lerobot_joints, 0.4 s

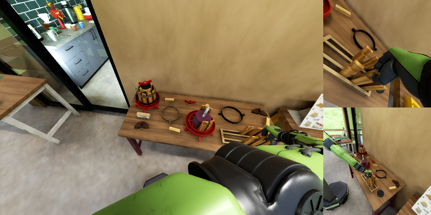R joints -49 67 43 16 85, 105 -777 167, -13 -19 -97, 84 -54 0, 6, tips 15 35 124, 24 56 126, 6 55 126, -10 43 56. Torso joints 891. Base. Head -23 53. Camera 118 -30 859, 56 -24 -80, -39 -92 0
{"j1.pos": -49.4, "j2.pos": 67.4, "j3.pos": 42.7, "j4.pos": 15.9, "j5.pos": 85.1, "grip.pos": 6, "thumb_x.pos": 15.2, "thumb_y.pos": 35.0, "thumb_z.pos": 124.3, "index_x.pos": 23.7, "index_y.pos": 56.0, "index_z.pos": 125.7, "middle_x.pos": 6.1, "middle_y.pos": 55.0, "middle_z.pos": 125.5, "ring_x.pos": -9.9, "ring_y.pos": 42.7, "ring_z.pos": 55.6, "t1.pos": 891.3, "forward.pos": 0.0, "left.pos": 0.0, "turn_left.pos": 0.0, "pan.pos": -22.9, "tilt.pos": 52.7}

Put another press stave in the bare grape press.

{"j1.pos": -49.5, "j2.pos": 69.0, "j3.pos": 43.0, "j4.pos": 15.9, "j5.pos": 85.5, "grip.pos": 0, "thumb_x.pos": 16.1, "thumb_y.pos": 47.1, "thumb_z.pos": 120.6, "index_x.pos": 22.5, "index_y.pos": 50.0, "index_z.pos": 123.7, "middle_x.pos": 5.8, "middle_y.pos": 49.8, "middle_z.pos": 123.1, "ring_x.pos": -9.9, "ring_y.pos": 41.9, "ring_z.pos": 56.0, "t1.pos": 891.2, "forward.pos": 0.0, "left.pos": 0.0, "turn_left.pos": 0.0, "pan.pos": -22.9, "tilt.pos": 52.7}
